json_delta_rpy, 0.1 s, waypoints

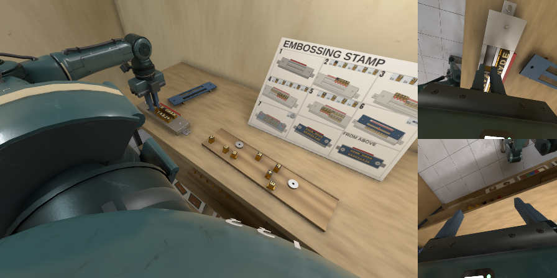R 260 -404 257, 0 0 -100, 0 100 0, 110. L 273 599 54, -1 -1 -100, 99 17 -1, 13. Base. Head 49 47. Camera 81 61 444, 45 52 -73, 76 -65 0

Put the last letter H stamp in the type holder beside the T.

{"right": {"position": {"x": -0.1, "y": -0.1, "z": 0.4}}, "left": {"position": {"x": -1.1, "y": -1.1, "z": -11.1}, "rotation": {"roll": 0.0, "pitch": -0.2, "yaw": -0.3}, "grip": 0.00}, "base": {"forward": 0.1, "left": -0.3, "turn_left": 0.0}, "head": {"pan": -0.4, "tilt": 0.0}}
